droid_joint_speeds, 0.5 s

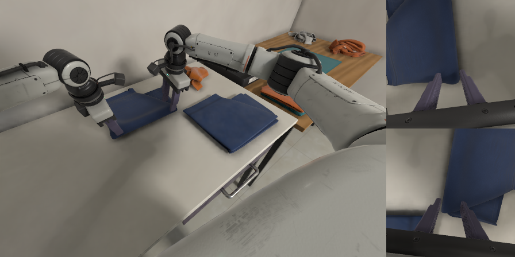R joints 81 33 -77 72 -101 80 118, 623 -189 874, 22 14 -97, 96 15 24, 47. L joints 93 12 -98 71 84 -73 -21, 597 28 875, 25 -6 -97, -96 -15 -24, 44. Torso joints 316. Base. Head -29 49. Camera 139 -37 1283, 58 -32 -75, -48 -88 0

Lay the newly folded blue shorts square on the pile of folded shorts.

[-0.09, -0.02, -0.03, -0.02, -0.06, -0.11, 0.00, 0.64, -0.10, -0.01, -0.03, -0.03, -0.08, 0.08, 0.01, 0.66, 0.000, 0.000, 0.000, 0.000, 0.00, 0.00]
